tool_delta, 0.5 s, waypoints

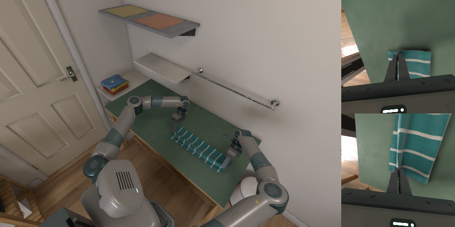R 365 955 432, -24 93 -27, 62 36 70, 4. L 46 956 713, -24 93 -27, 62 36 70, 5. Base. Camera 995, 1 73 68, 100 -2 0

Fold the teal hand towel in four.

R499504513480500500496 L499504513479500500495 B500500500
